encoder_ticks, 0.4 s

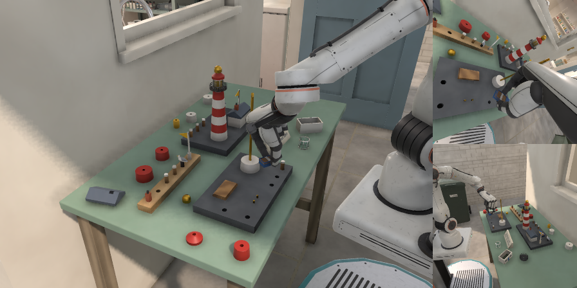R joints -57 -7 126 -65 86 67, 367 229 133, -10 -21 -97, 92 -39 -1, 9, tips 22 46 176, 22 88 178, 10 64 89, -14 61 80, -31 60 73. Torso joints 410. Base. Camera -68 939 666, 57 -64 -51, -76 -65 -2
1395,1967,3480,1303,3024,2813,9,22,46,176,22,88,178,10,64,89,-14,61,80,-31,60,73,410,0,0,2048

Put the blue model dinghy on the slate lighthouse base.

1371,1932,3529,1319,2868,2754,0,23,58,173,23,76,174,10,64,89,-14,61,79,-31,60,73,410,0,0,2048
